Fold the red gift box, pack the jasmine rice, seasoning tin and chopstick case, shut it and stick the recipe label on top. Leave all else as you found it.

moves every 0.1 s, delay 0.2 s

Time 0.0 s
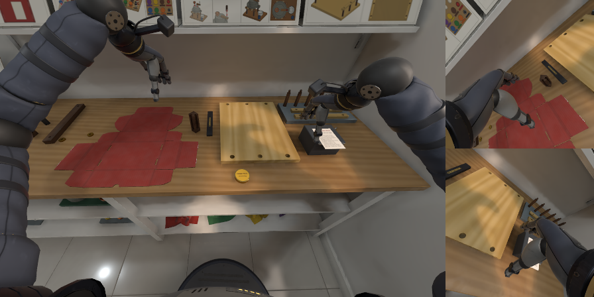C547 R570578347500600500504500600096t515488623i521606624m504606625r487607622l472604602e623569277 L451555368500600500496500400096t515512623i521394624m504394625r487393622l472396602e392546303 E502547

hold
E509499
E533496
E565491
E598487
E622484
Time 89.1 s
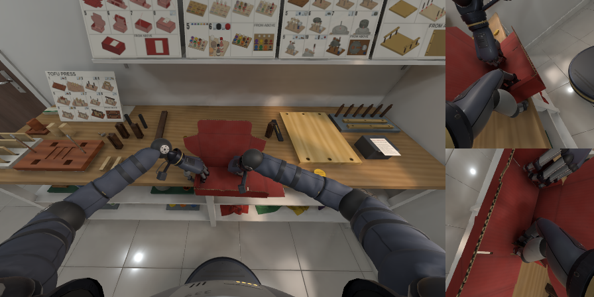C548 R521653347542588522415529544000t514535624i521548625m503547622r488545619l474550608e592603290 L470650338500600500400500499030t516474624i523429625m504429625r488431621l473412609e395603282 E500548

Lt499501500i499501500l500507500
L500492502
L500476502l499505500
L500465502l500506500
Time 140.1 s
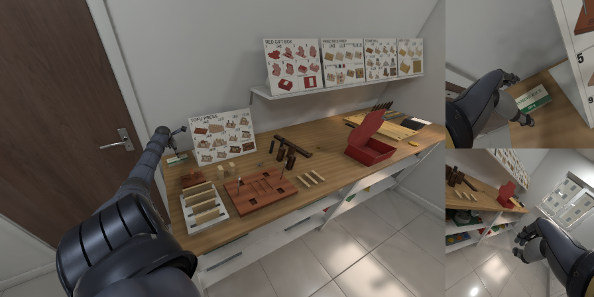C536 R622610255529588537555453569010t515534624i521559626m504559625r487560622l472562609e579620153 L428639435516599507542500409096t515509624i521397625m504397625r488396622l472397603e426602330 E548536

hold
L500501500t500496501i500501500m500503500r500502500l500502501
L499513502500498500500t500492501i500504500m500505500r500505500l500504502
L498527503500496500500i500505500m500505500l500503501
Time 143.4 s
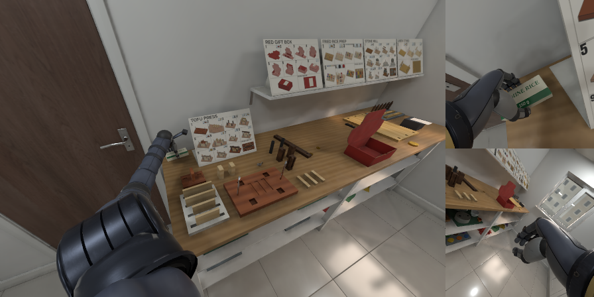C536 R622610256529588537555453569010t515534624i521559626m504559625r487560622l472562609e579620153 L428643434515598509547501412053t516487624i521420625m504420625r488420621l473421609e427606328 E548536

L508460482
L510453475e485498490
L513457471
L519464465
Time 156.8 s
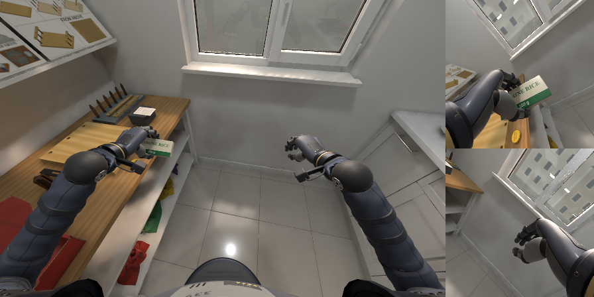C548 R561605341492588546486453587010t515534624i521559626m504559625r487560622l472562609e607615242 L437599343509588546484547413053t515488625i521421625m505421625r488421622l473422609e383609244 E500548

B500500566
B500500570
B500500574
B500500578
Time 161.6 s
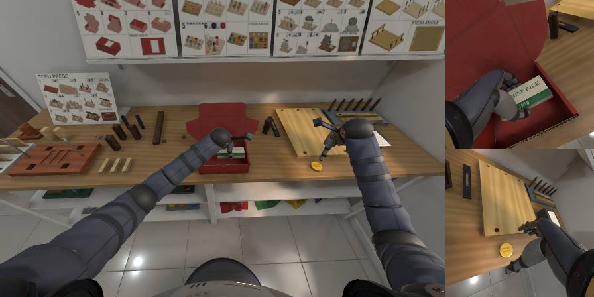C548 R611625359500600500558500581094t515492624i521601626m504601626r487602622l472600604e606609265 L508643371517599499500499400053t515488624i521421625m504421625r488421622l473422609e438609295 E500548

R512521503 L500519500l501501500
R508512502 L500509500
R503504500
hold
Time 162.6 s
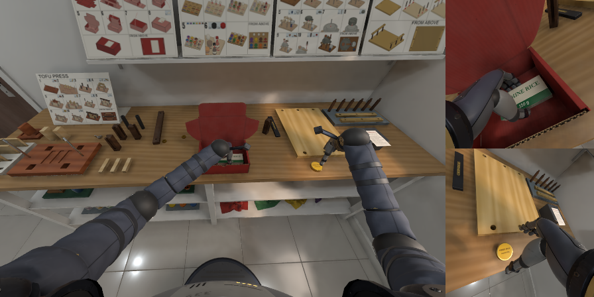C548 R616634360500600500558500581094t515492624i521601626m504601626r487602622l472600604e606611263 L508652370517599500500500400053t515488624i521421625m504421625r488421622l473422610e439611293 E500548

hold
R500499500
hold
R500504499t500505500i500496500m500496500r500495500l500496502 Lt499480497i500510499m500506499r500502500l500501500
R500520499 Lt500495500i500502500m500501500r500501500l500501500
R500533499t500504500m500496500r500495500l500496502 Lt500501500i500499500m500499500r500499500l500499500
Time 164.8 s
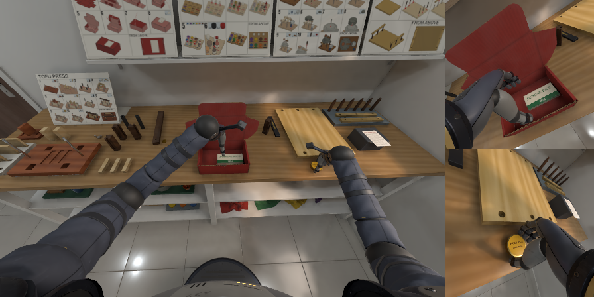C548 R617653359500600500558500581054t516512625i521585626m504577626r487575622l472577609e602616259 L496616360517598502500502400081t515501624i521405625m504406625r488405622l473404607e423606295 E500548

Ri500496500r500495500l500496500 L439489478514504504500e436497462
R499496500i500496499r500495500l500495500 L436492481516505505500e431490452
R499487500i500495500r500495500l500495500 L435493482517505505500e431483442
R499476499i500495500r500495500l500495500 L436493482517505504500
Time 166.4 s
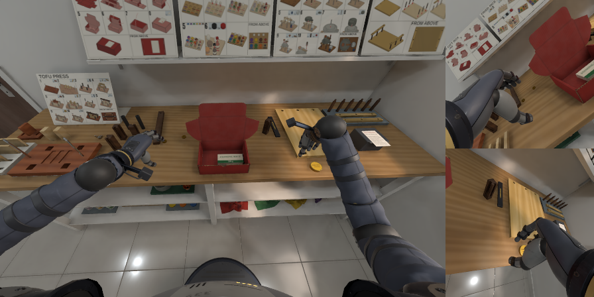C548 R576617358501600500539500592043t516511625i521560626m504578625r487551622l472553610e595613275 L438606343508588546484547413081t515501624i521405625m504406625r488405622l473404607e368586248 E500548

R434493499500487500500i500493500
R434493500500487501500t500511499i499497498m500499500r500509500l500510500
R434493499500486501500t500519498i499495497m500496500l500509500
R435493499500486500500t499511500i500499500r500498500l500498500
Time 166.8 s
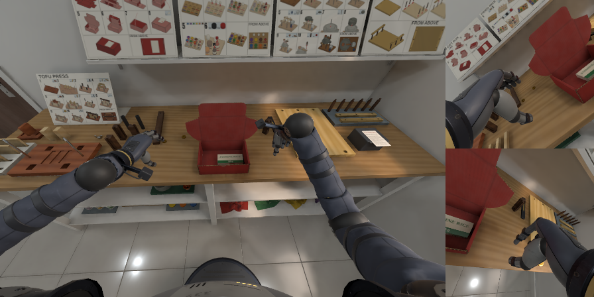C548 R547615357500600500520500598039t516511625i521552626m504578625r487551622l472553610e581614283 L438606343508588546484547413081t515501624i521405625m504406625r488405622l473404607e368586248 E500548

R435493499500487500500t500506500m500496500r500495500l500494500e471490522
R440494499500489501500t500504501m500496501r500494500l501493499e484482524
R465496500500493501500t500505500m500496500r500497500e495486516
R490499500t500506500m500495500e500495505
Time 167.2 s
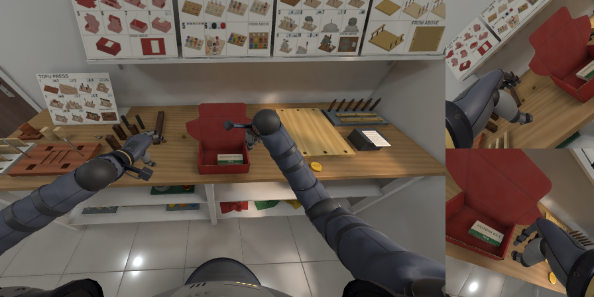C548 R519612357501600500501500600021t515526624i521551626m504573625r487553622l472555610e569609293 L438606343508588546484547413081t515501624i521405625m504406625r488405622l473404607e368586248 E500548

Rt500506500m500495500
Rt500505500m500495500
Rt500505500m500495500
Rt500505500m500495500 L499500500
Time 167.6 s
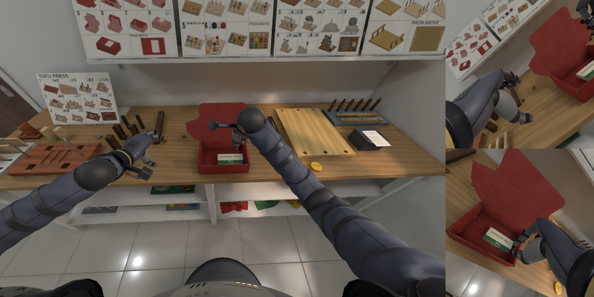C548 R513611357500600500496500600010t515533624i521550625m504567625r487551622l473553609e569608294 L438606343508588546484547413081t515501624i521405625m504406625r488405622l473404607e368586248 E500548

Rt500505500m500495500
Ri500501500m500495500r500502500l500502500
R514501500500503500500t500490500i500514501m500505500r500515500l500513500
R533502500500507500500t500481500i501522501m500515500r500524500l500521501
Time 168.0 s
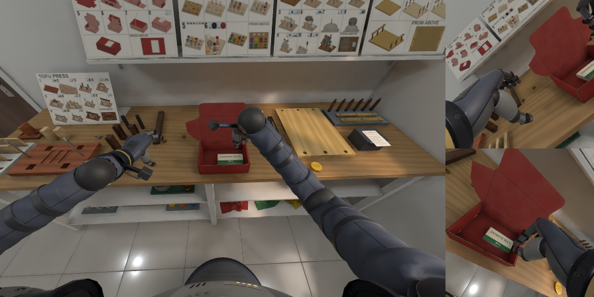C548 R513611357500600500496500600002t515538625i521551626m504561625r487551622l473553609e569608294 L438606343508588546484547413081t515501624i521405625m504406625r488405622l473404607e368586248 E500548

R546502501500510500500t500474500i500528500m500518500r500526500l499523501
R550503501500511500500t500473500i500528499m500520501r501525500l499526499
R550503500500511500500t500474500i499526499m500525500r500525499l499525496
R549503500500510500500l501517496
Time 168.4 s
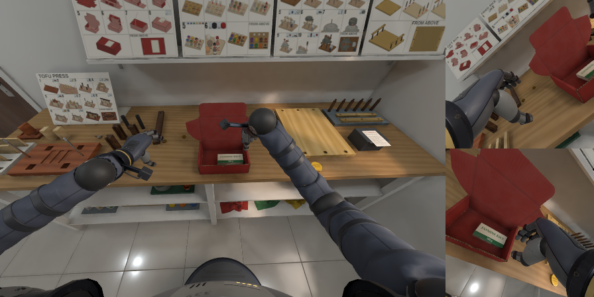C548 R528612357500600500508500600044t515517625i522577626m504576625r487577622l472577610e579609290 L438606343508588546484547413081t515501624i521405625m504406625r488405622l473404607e368586248 E500548

R548502500500510500500l501508497
R548502500500511499500
R549503501499511499500e525496486
R549503501499510500500e525495485
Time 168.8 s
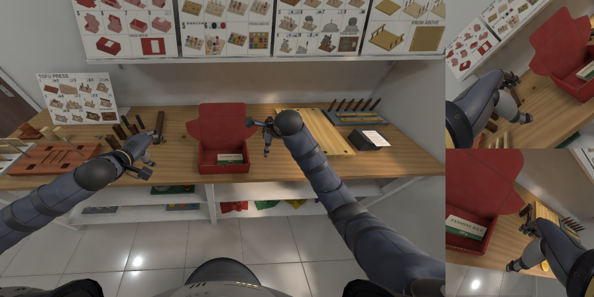C548 R549613357499600500523500597087t515495625i521598626m504598625r487598621l472598606e590610283 L438606343508588546484547413081t515501624i521405625m504406625r488405622l473404607e368586248 E500548

R549503501500510500500e523496485
R549503500500511499500
R549503500500511499500
R548502501500511500500
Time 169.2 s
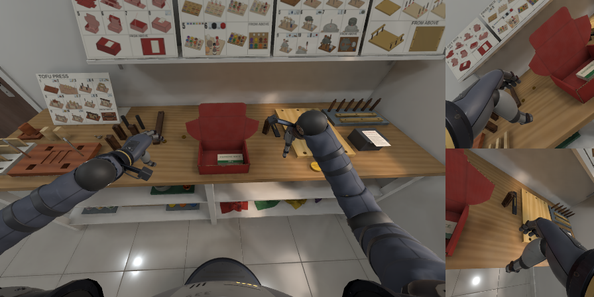C548 R570614358500600500538500593088t515495625i521598626m504598625r487598621l472599605e600608276 L438606343508588546484547413081t515501624i521405625m504406625r488405622l473404607e368586248 E500548

R547504501500510500500
R545507501500509499500
R540512501500507499500
R535516502501505500500
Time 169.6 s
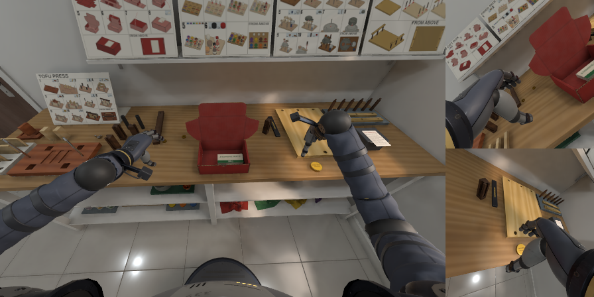C548 R591616358500600500552501585088t515495625i521598626m504598625r487598621l472599605e606606271 L438605343508588546484547413081t515501624i521405625m504406625r488405622l473404607e368586248 E500548

R530521503500504500500
R525523503
R521525503
R519526503
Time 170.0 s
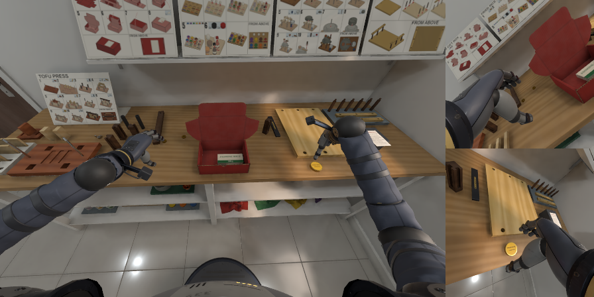C548 R606624359500600499558501581088t515495625i521598626m504598625r487598621l472599605e609606266 L438605343508588546484547413081t515501624i521405625m504406625r488405622l473404607e368586248 E500548

R518526503501501500500
R517526503
R512519503
R505508501
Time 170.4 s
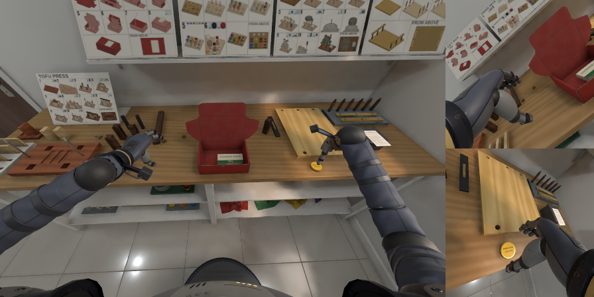C548 R614635360500600500559501581088t515495625i521598626m504598625r487598621l472599605e609608262 L438605343508588546484547413081t515501624i521405625m504406625r488405622l473404607e368586248 E500548

hold
hold
R500502500t500499500m500499500r500498500l500499500
R500513499t500503500i500496500m500495500r500494500l500496502
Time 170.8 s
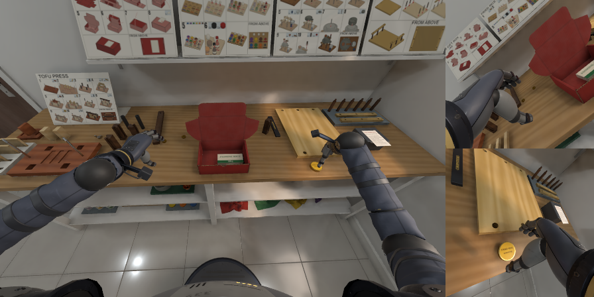C548 R616638361500600500559500581088t515495625i521598626m504598625r487598621l472599605e609608262 L438605343508588546484547413081t515501624i521405625m504406625r488405622l473404607e368586248 E500548

R498523497l500498501e499504493
R498526497i500497500m500495500r500494500
R499523498t500503500i500497500m500495500r500494500l500497501
R499521499i500497500m500495500r500494500l500496502
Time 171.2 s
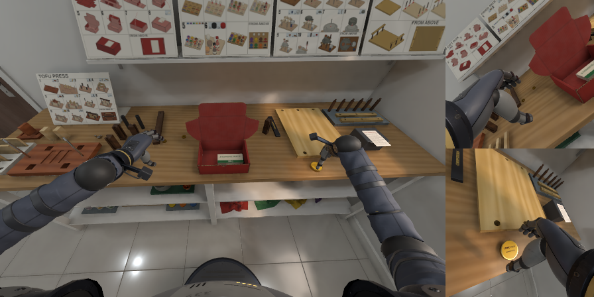C548 R616645360500600500559500581081t515498625i521594626m504593625r487593621l472596607e609610260 L438605343508588546484547413081t515501624i521405625m504406625r488405622l473404607e368586248 E500548

R500517500t500503500i500497500m500495500r500494500
R500511500i500497500m500495500r500494500l500493502
Rt500502500i500497500m500495500r500495500l500492501
Rt500502500i500497500m500495500r500495500
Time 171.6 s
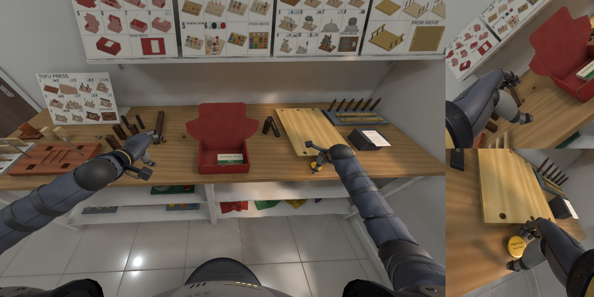C548 R616653360500600500559500581073t515501625i521591626m504587625r487585621l472592608e607612259 L438606343508588546484547413081t515501624i521405625m504406625r488405622l473404607e368586248 E500548

Ri500497500m500495500r500495500l500496500
Rt499502500i500496500m500495500r500495500l500495500
Rt499502499m500495500r500495500l500495500
Ri500496500m500495500r500495500l500495500
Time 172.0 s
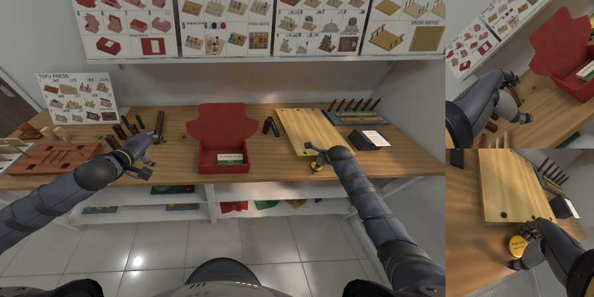C548 R616654360500600500559500581066t516503625i521587626m504582625r487579621l472583609e607612259 L438606343508588546484547413081t515501624i521405625m504406625r488405622l473404607e368586248 E500548

Rt500503500i500496500m500495500r500495500l500495500
Rt500506500i500496500m500495500r500495500l500495500
Rt500506500i501496500m500495500r500496500l500495500
Rt500505500i501495500m500495500r500496500l500495500
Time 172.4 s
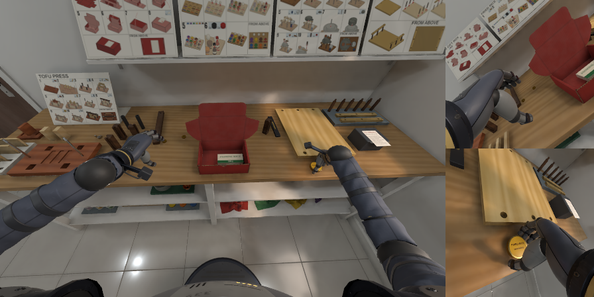C548 R616654360500600500559500581058t515507624i520582626m504577625r487572621l472576609e607612259 L438606343508588546484547413081t515501624i521405625m504406625r488405622l473404607e368586248 E500548

Rt500499500i500495500m499500500r500496500l500495500
Rt500499500i500494500r500496500l500495500
Ri500494500r500496500l500495500
Ri500494500m501500500r500496500l500495500
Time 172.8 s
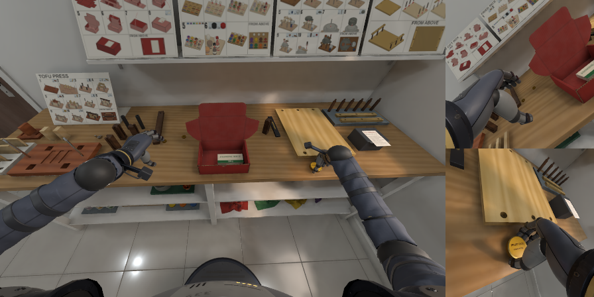C548 R616654360500600500559500581053t515508624i521577626m504576626r487567621l472570609e607612259 L438606343508588546484547413081t515501624i521405625m504406625r488405622l473404607e368586248 E500548

Rt500508500i500497499m501498500r500505500l500504500
Rt501517499i499494498m501496499
Rt502524498i499490498m500495499
Rt502522497i499489498m500494498
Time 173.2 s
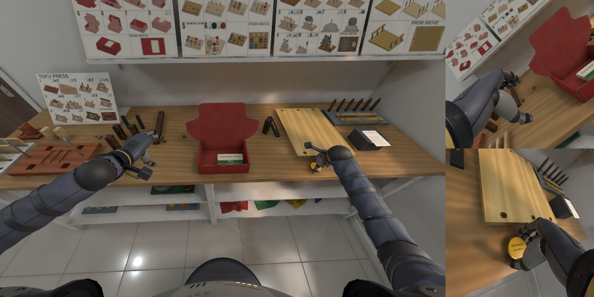C548 R616654360500600500559500581051t515509624i521575626m504575625r487567621l472568609e607612259 L438605343508588546484547413081t515501624i521405625m504406625r488405622l473404607e368586248 E500548

Rt501523497i500486498m500492498r500498500l500499500
Rt501522497m500491498
R501499500
R500491500
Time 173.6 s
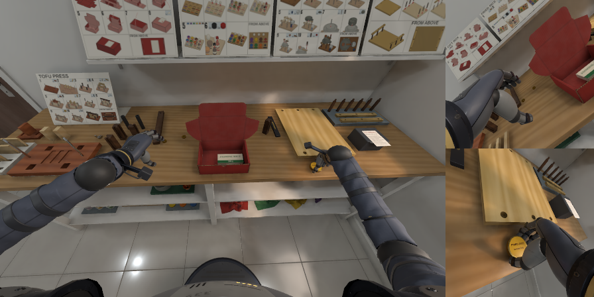C548 R616654360500600500559500581049t515511625i521575626m504575625r487568621l472570609e607612259 L438605343508588546484547413081t515501624i521405625m504406625r488405622l473404607e368586248 E500548

R500480500
R497467500
R492458499
R487452498
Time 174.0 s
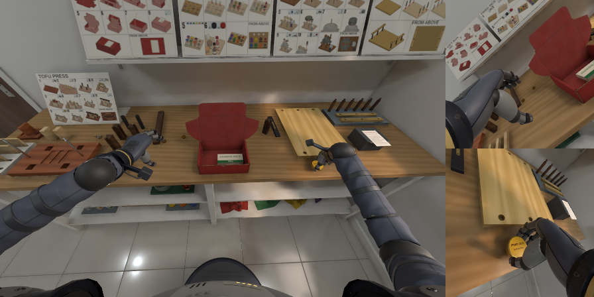C548 R615646359500600500559500581049t515511625i522575626m504575625r487568621l472570609e608610259 L438606343508588546484547413081t515501624i521405625m504406625r488405622l473404607e368586248 E500548

R483450498500499500500
R473453498499497500500
R460460498499495500500
R447474499500493500500
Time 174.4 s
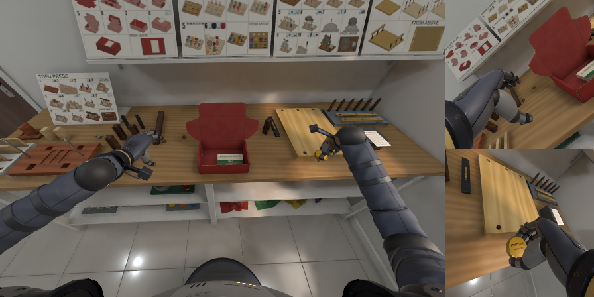C548 R607625358500600500557500582049t515511625i522575626m504575625r487568621l472570609e610606265 L438605343508588546484547413081t515501624i521405625m504406625r488405622l473404607e368586248 E500548

R438486500500491500500
R434493500499489500500e479505520
R434495501499489500500e477504521
R434497501500489501500
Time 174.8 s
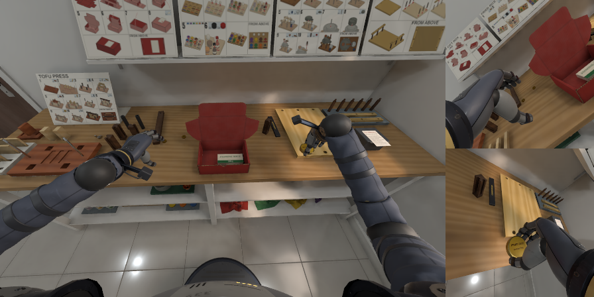C548 R582617358501600500546500589049t515511625i522575626m504575625r487568621l472570609e603608273 L438606343508588546484547413081t515501624i521405625m504406625r488405622l473404607e368586248 E500548

R434497500500490501500
R433496500500490500500
R433496501500489500500
R434497501500489501500
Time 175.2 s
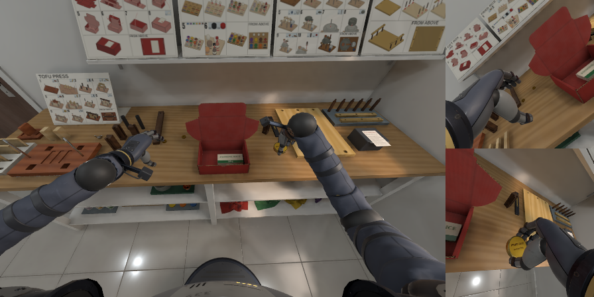C548 R553616359500600500532500595049t515511625i522575626m504575625r487568621l472570609e589610283 L438606343508588546484547413081t515501624i521405625m504406625r488405622l473404607e368586248 E500548

R434497500500489501500
R434497500500489500500e463495520
R434496500500490500500e471486524
R434496500500490501500e480475528
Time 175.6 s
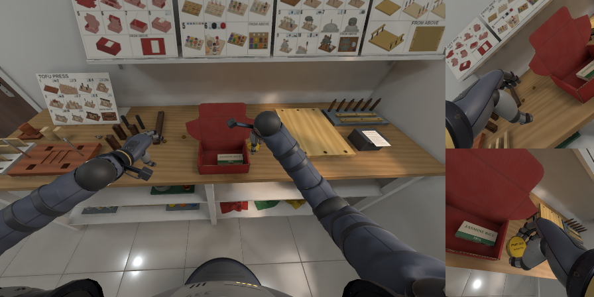C548 R524615359500600500516500599049t515511625i522575626m504575625r487568621l472570609e573609291 L438606343508588546484547413081t515501624i521405625m504406625r488405622l473404607e368586248 E500548

R435497501500490501500e483467530
R441505505500491501500e478471524
R448514511500493501500e471484513
R460524517500495501500
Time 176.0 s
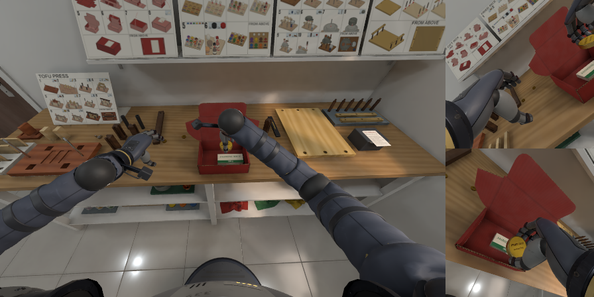C548 R496615360501600500502500600049t515511625i522575626m504575625r487568621l472570609e563598303 L438606343508588546484547413081t515501624i521405625m504406625r488405622l473404607e368586248 E500548

R472532522
R484537520
R491539515
R496539508
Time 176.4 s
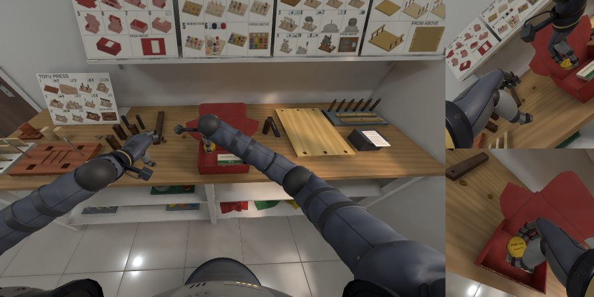C548 R483627368501600499497501600049t515511625i522575626m504575625r487568621l472570609e552597304 L438606343508588546484547413081t515501624i521405625m504406625r488405622l473404607e368586248 E500548

R499539503
R501539500
R501537500e500510493
R501528500
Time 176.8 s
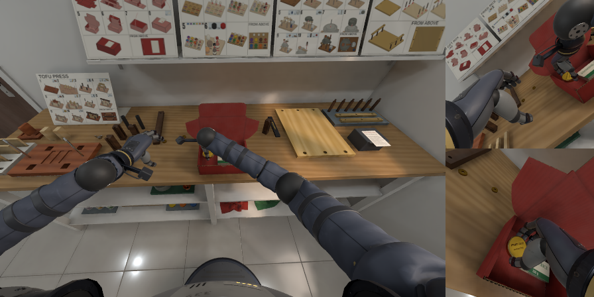C548 R481644370500600499497501600049t515511625i522575626m504575625r487568621l472570609e549602300 L438606343508588546484547413081t515501624i521405625m504406625r488405622l473404607e368586248 E500548

R502519500
R501509500
R500504499
hold
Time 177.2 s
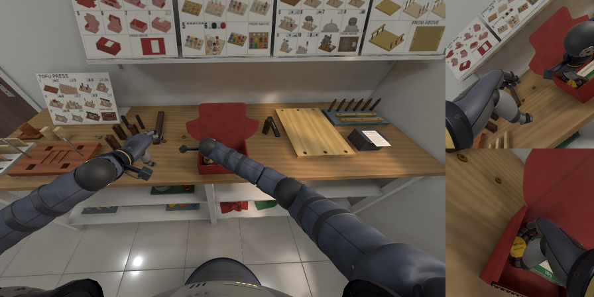C548 R481652371500600500497500600049t515511625i522575626m504575625r487568621l472570609e549604299 L438606343508588546484547413081t515501624i521405625m504406625r488405622l473404607e368586248 E500548

hold
R500500501500500500500
hold
hold
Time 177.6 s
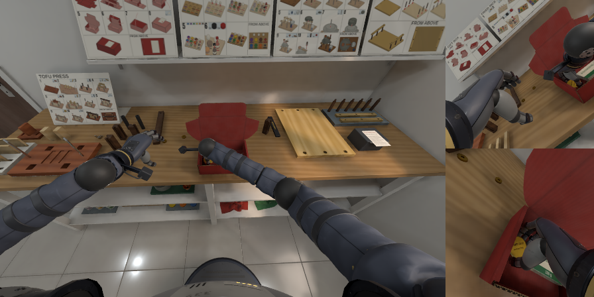C548 R481652371501600501497499600049t515511625i522575626m504575625r487568621l472570609e549604299 L438606343508588546484547413081t515501624i521405625m504406625r488405622l473404607e368586248 E500548

hold
hold
Rt501516498i499490498m501494499
R500501500t500505500i500497500m500498500
Rt500499500i500501500m500501500r500501500l500501500
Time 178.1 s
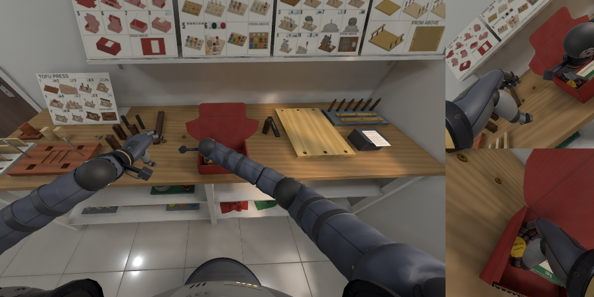C548 R481652371501600501497499600049t515511625i522575626m504575626r487568621l472570609e549604299 L438606343508588546484547413081t515501624i521405625m504406625r488405622l473404607e368586248 E500548

Rt500498500i500502500m500502500r500503500l500503500
Rt500497500i500503500m500503500r500504500l500504500
Rt500496500i500505500m500505500r500506500l500506500
Rt500491500i500514500m500513500r500516501l500519499
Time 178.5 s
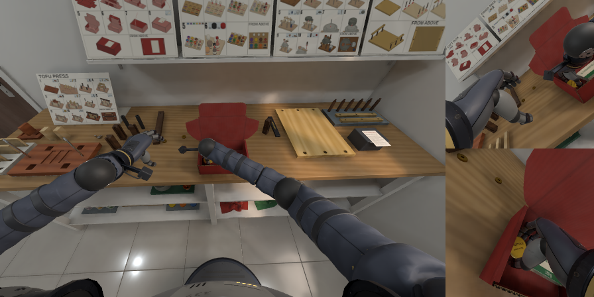C548 R481652371501600501497499600054t515508625i522578626m504578626r487570621l472572609e549604299 L438606343508588546484547413081t515501624i521405625m504406625r488405622l473404607e368586248 E500548

Rt500495500i500511500r500516501l501517499
Rt500498499i499507499m500507499r500514500l501511499
Rl501502500
Rt500501500
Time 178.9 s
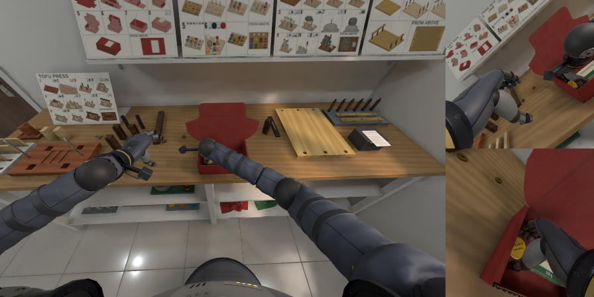C548 R481652371500600501497499600073t515502624i521590626m504590626r487588622l472591608e549604299 L438606343508588546484547413081t515501624i521405625m504406625r488405622l473404607e368586248 E500548

Rl500501500
Rl500502499
hold
R501496500
R501485499499500500500
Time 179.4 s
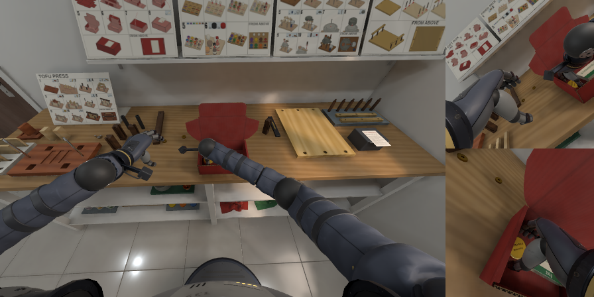C548 R481652371500600501497499600073t515503624i521591625m504590625r487591622l473590609e549604299 L438606343508588546484547413081t515501624i521405625m504406625r488405622l473404607e368586248 E500548

R501473499l499503499
R500466499
R500464499500500500500
R500463500
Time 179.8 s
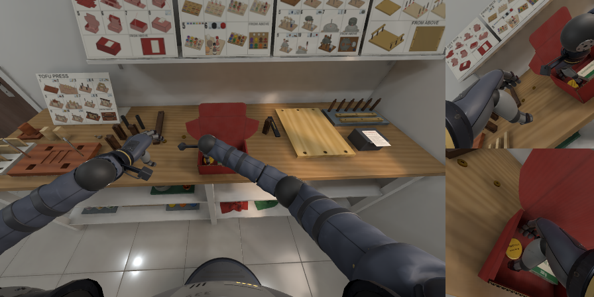C548 R482644370500600500497500600072t515503624i521591625m504590625r487591622l473590609e550601301 L438606343508588546484547413081t515501624i521405625m504406625r488405622l473404607e368586248 E500548

R503464498
R513465490e515492506
R524467481e527496503
R533470475500500500500
